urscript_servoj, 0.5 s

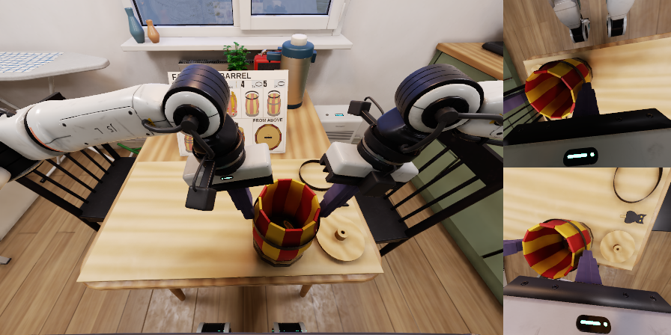R joints 96 56 -90 128 -80 81 71, 346 -154 175, -1 20 -98, 3 -98 -20, 0. L joints 83 24 -76 119 -92 91 -85, 342 6 176, 1 -20 -98, -3 98 -20, 0. Torso joints 321. Base. Head 0 49. Camera 148 0 538, 66 0 -75, 0 -100 0
servoj([1.6737, 0.9756, -1.5661, 2.2414, -1.4030, 1.4136, 1.2351]) # right
rq_move(255) # right
servoj([1.4464, 0.4223, -1.3321, 2.0761, -1.6041, 1.5906, -1.4775]) # left
rq_move(255) # left
set_torso([0.321])
set_base([0.000, 0.000, 0.0000])
set_head([-0.0019, 0.8503])

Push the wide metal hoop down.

servoj([1.6492, 0.9795, -1.5653, 2.2407, -1.4243, 1.4075, 1.2297]) # right
servoj([1.4339, 0.4237, -1.3417, 2.0691, -1.6148, 1.5814, -1.4887]) # left
set_base([0.000, 0.000, 0.0001])
set_head([-0.0045, 0.8496])
